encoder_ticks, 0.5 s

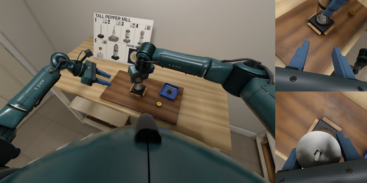R joints 73 12 -85 81 -119 74 43, 532 29 115, 29 16 -94, 47 -88 0, 58. L joints 28 42 -25 96 -92 73 -53, 492 175 139, 19 -74 -65, -97 -26 0, 44. Torso joints 438. Base. Head 4 52. Camera 104 5 559, 61 4 -79, 6 -100 0
2880,2189,1076,2973,691,2886,2534,58,2363,2527,1766,3144,1004,2875,1447,44,438,0,0,2048,2089,2642

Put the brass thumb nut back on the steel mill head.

2889,2191,1082,2980,698,2897,2535,66,2363,2527,1766,3144,1004,2875,1447,44,438,0,0,2048,2089,2641
